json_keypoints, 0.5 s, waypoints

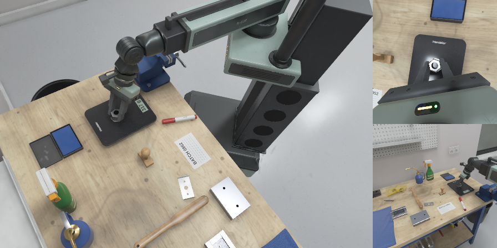R 504 477 44, 15 34 -93, 91 -40 0, 31. Camera 272 966 910, -2 -51 -86, -98 -17 12
{"arm": {"points": [485.4, 435.3, 155.6, 480.2, 487.0, 44.5, 526.8, 466.4, 44.4]}}

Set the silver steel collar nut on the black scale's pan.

{"arm": {"points": [485.6, 436.0, 155.1, 461.5, 495.7, 43.9, 545.6, 458.7, 43.7]}}
